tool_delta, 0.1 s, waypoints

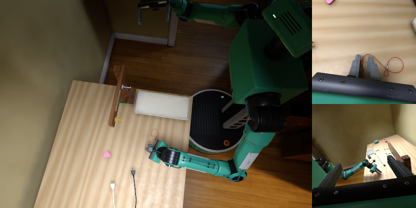R -8 698 619, -2 7 -100, -98 21 4, 110. L -38 1186 140, -58 76 30, 45 0 89, 18. Camera 1222, 0 95 32, 100 0 0

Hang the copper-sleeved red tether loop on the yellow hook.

R500500500500500500500 L494499510500499499500
